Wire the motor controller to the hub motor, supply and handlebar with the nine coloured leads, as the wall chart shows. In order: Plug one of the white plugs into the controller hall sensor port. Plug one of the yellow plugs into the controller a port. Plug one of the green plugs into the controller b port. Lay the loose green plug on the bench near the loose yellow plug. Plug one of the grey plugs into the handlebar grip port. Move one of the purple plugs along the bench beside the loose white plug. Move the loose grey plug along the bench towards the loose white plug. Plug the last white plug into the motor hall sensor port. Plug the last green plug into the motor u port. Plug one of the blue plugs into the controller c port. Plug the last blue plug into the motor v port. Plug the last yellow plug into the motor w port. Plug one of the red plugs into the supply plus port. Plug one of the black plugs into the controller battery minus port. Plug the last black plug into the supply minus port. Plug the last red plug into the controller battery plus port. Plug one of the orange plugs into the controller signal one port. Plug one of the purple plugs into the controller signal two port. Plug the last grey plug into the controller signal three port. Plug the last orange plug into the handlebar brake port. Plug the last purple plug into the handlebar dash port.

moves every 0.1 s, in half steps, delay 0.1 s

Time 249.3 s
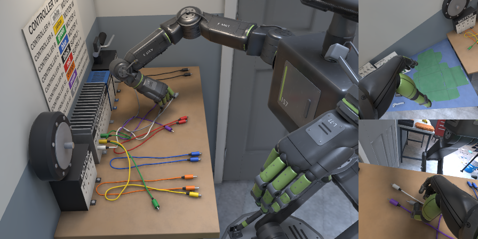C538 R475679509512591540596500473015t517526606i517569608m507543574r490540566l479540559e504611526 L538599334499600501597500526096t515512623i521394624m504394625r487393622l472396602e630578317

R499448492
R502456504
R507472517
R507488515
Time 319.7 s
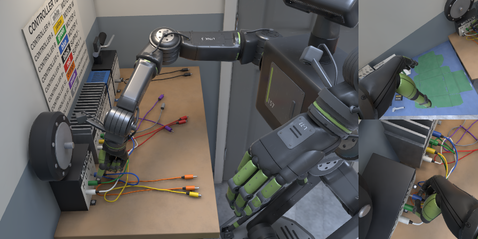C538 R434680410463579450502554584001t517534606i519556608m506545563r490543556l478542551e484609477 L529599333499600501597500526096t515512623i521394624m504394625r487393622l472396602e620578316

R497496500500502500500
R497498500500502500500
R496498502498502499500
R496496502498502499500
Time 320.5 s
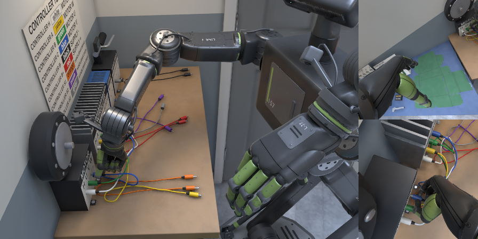C538 R434680410463579451505554584001t517535606i519556608m506545563r490543556l478542551e484610476 L529599333499600501597500526096t515512623i521394624m504394625r487393622l472396602e620578316

hold
hold
hold
R493496503
R489496502
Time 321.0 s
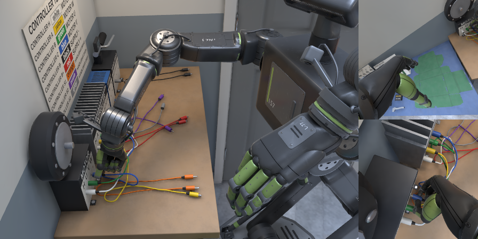C538 R433680410463579451505554584001t517535606i519556608m506545563r490543556l478542551e484610475 L529599333499600501597500526096t515512623i521394624m504394625r487393622l472396602e620577316

R486498502
R486498502498504499500
R484496501500506497500
R483496500500506497500
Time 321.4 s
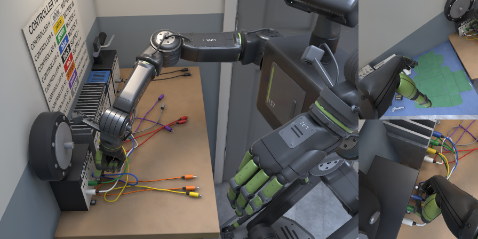C538 R433680410463580452507554584001t516535606i519557608m506545563r490543556l478542551e484610474 L529599333499600501597501526096t515512623i521394624m504394625r487393622l472396602e620577316

R480498501500504497500
R479496502501504498500
R483498500
R481496499498504499500
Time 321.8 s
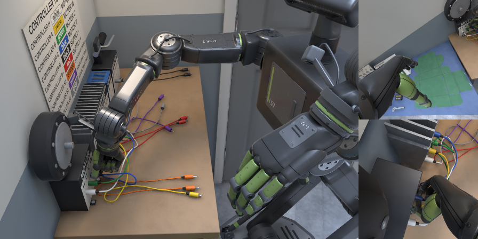C538 R432680410464581454511553584001t515535605i518557608m506545563r490543556l478542551e484611472 L529599333499600501597501526096t515512623i521394624m504394625r487393622l472396602e620577316

R478496499
R478496499
R484498501500498503500
R492498501499494504500
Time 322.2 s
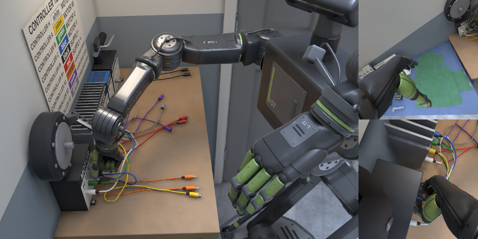C538 R431680410464581454513553584000t514536605i518557608m506545563r490543556l478542551e484611472 L529598333499600501597501526096t515512623i521394624m504394625r487393622l472396602e620577316

R498498503500492507500
R502500504500492507500
hold
R500498503
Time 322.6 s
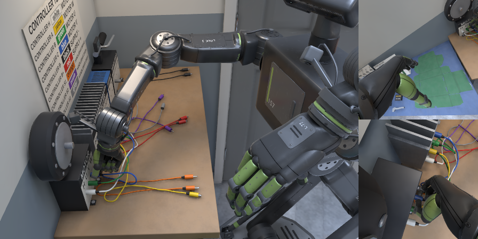C538 R431680410463579452506554584001t516535605i518557608m506545563r490543556l478542551e484610475 L528599333499600501597500526096t515512623i521394624m504394625r487393622l472396602e620578316

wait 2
Rt504518489i504481488m500500501r500500501
R502496504t503510495i502490494m500499505r500498503l501498502
R514480512t502500501i500501499m500498508r500498506l500499504
R527464521500504500500t502496502i500506500m500499506r500498509l500498505
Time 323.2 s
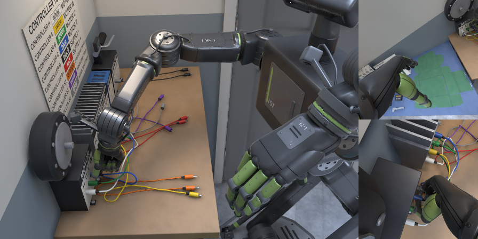C538 R432679411463579452506554584001t517534606i518558608m506544567r490541559l478540553e484609476 L528599333499600501597500526096t515512623i521394624m504394625r487393622l472396602e620578316

R542456520503524500500t501496501i499506499
R553460515508548499500t500497500m500500502l500500502
R555470505511562498500t500499499i500501500m500500504l501500502e509474453
R551480497512566496500m500500502e511484439
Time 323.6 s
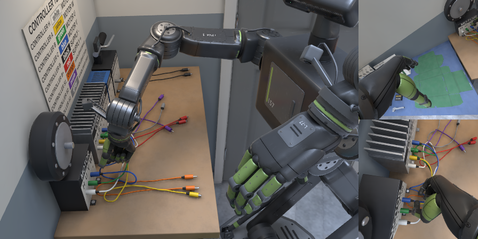C538 R442671414451582468531550581007t518531607i518563607m506543572r490540566l478540557e485602474 L529599333499600501597501526096t515512623i521394624m504394625r487393622l472396602e620578316

R547488492512568496500m500500502l501500502e512500435
R546492491511570495500
R544494490509570494500
R541496490509568491500l500500501
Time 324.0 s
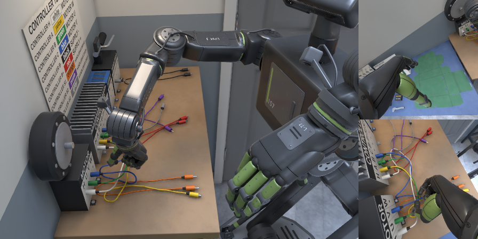C538 R451670413447585502570542558007t518531606i518563608m506543574r490540566l479540559e487604461 L528599333499600501597500526096t515512623i521394624m504394625r487393622l472396602e620577316

R540498489509566491500e513532450
R537498489507566490500
R535498488504568491500
R534498490504568491500
